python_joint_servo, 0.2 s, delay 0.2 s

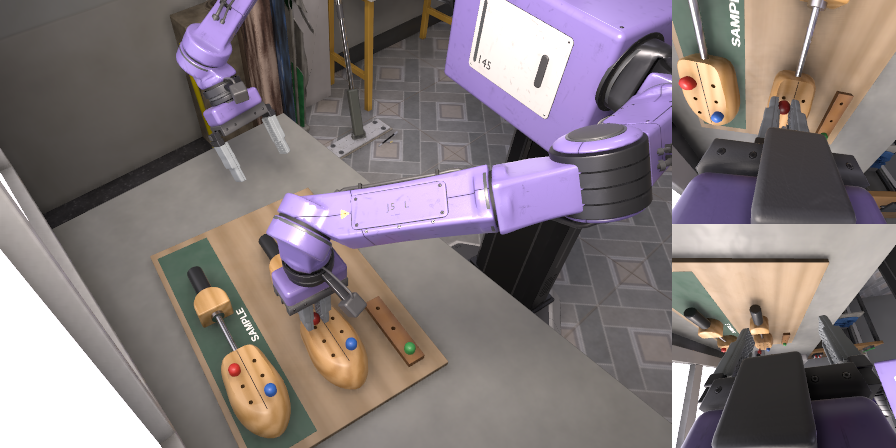R joints 112 44 55 84 -15 -76 118, 544 -166 139, -13 54 -83, -97 -23 1, 94. L joints 106 20 55 68 -40 -84 -27, 611 143 90, 0 1 -100, -100 0 0, 16. Torso joints 721. Base. Camera 787 528 792, -32 -57 -76, -86 52 -2
right.servo_j([1.951, 0.764, 0.953, 1.474, -0.262, -1.334, 2.063])
right.gripper.move(0.094)
left.servo_j([1.851, 0.344, 0.967, 1.182, -0.693, -1.462, -0.470])
left.gripper.move(0.016)
torso.move(0.721)
base.move(0.000, 0.000, 0.000)

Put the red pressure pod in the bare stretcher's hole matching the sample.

left.servo_j([1.828, 0.336, 0.958, 1.174, -0.711, -1.434, -0.480])
left.gripper.move(0.000)
